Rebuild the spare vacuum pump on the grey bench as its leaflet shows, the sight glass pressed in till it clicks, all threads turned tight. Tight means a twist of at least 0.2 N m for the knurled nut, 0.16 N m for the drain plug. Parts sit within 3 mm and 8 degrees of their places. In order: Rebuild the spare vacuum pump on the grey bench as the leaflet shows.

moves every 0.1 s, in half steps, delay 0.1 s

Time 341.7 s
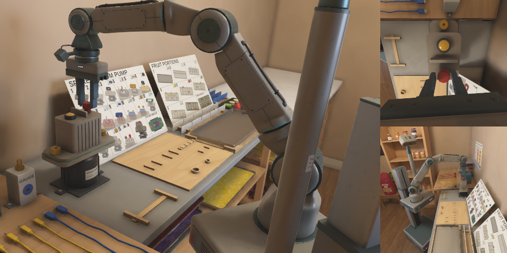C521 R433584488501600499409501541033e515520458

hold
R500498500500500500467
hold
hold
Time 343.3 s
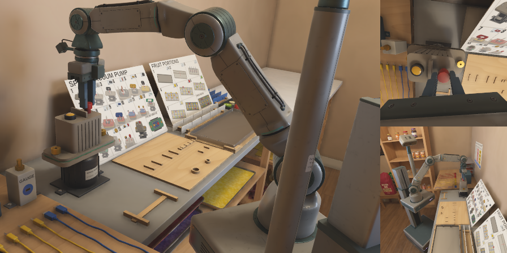C521 R433584488500600499542501591026e513520451

R502500501500610500500
R502500501500610500500
R502500501501610498500
R500500500500610500500e486508478
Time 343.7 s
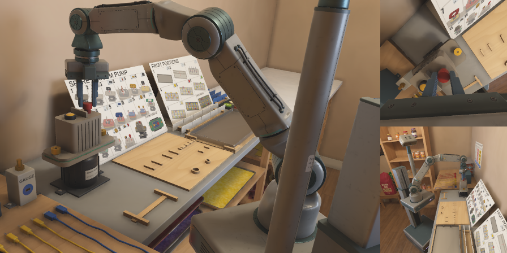C521 R433584488500600500597500525026e511521447

R500500500500610500500
R500500500500608500500
R502500501500608500500
R502500501500610500500
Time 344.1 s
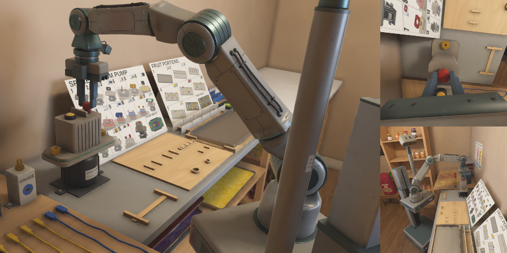C521 R433584488500600500591500459026e509522444

R500500500500612500500
R500502500500606500500
R500502500500568500500
R500502500500528500500
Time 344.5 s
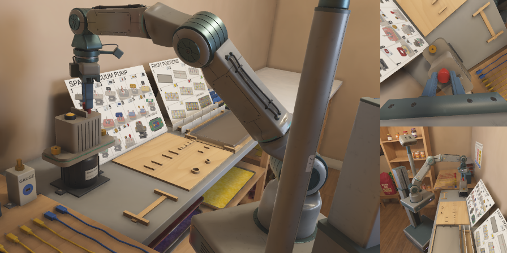C521 R433584488500600500537500407027e507524440

hold
hold
R500502500500526500500e494506490
R500502500500544500500
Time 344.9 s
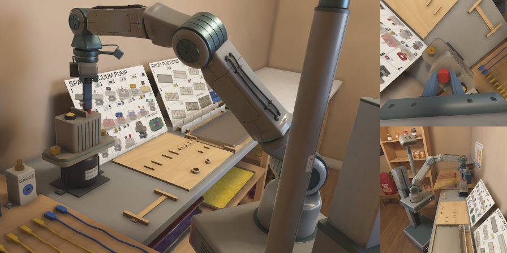C521 R433584488500600500529500404027e506525439

R500502500500536500500
hold
hold
hold
